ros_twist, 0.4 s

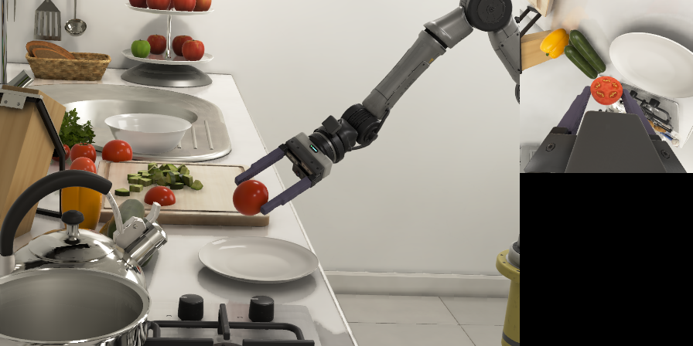R 561 63 114, 80 41 -44, -60 62 -51, 58. Camera 728 1441 530, -12 -96 -26, -99 11 7

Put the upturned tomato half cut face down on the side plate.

twist: {linear: {x: -0.001, y: 0.121, z: -0.103}, angular: {x: 1.02, y: 0.55, z: -0.46}}
gripper: {position: 0.057}
